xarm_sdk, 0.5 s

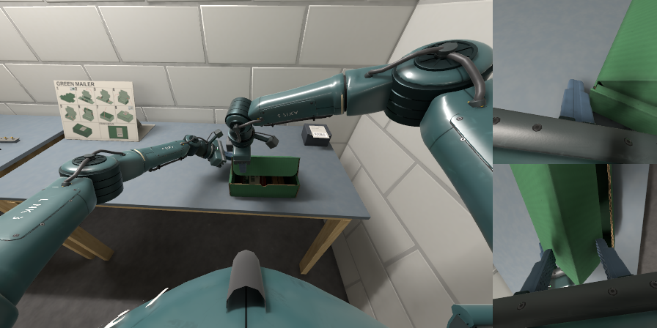R 535 11 147, 34 -1 -94, -94 1 -34, 60. L 674 51 41, 35 -74 -58, -94 -27 -22, 0. Base. Head 0 42. Camera 113 0 512, 74 0 -67, 0 -100 0
right.set_servo_cartesian([534.7, 10.7, 146.8, -160.4, -0.2, -90.5])
right.set_gripper_position(464)
left.set_servo_cartesian([674.4, 51.0, 41.5, -158.9, -51.8, -90.6])
left.set_gripper_position(0)
base.move(0.0, 0.0, 0.0)
head.move(-0.1, 42.1)

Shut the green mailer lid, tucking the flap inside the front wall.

right.set_servo_cartesian([533.4, 9.5, 135.1, -150.3, -0.3, -91.4])
right.set_gripper_position(309)
left.set_servo_cartesian([674.1, 50.5, 41.0, -158.9, -51.8, -90.7])
left.set_gripper_position(3)
